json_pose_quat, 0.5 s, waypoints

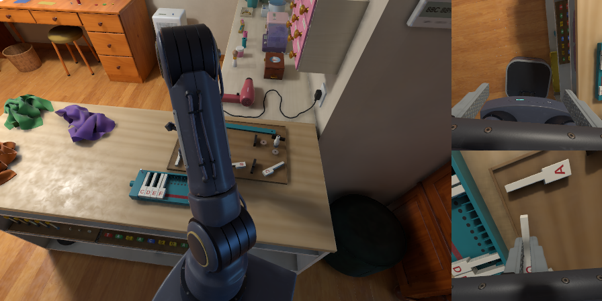R 292 -489 843, 1 0 -100, -1 -100 0, 9. L 374 43 1175, 0 0 -100, 0 -100 0, 110. Base. Head -68 52. Camera -1 -72 1535, 23 -57 -79, -93 -37 0
{"right": {"position": [0.292, -0.489, 0.843], "rotation": [0.001, 1.000, -0.005, 0.003], "gripper": 0.009}, "left": {"position": [0.374, 0.043, 1.175], "rotation": [0.001, -1.000, 0.000, 0.001], "gripper": 0.110}, "base": [0.000, 0.000, 0.000], "head": [-1.190, 0.903]}

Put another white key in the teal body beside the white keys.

{"right": {"position": [0.326, -0.411, 0.852], "rotation": [0.000, 0.896, -0.444, 0.005], "gripper": 0.000}, "left": {"position": [0.375, 0.043, 1.175], "rotation": [0.000, -1.000, 0.000, 0.000]}}
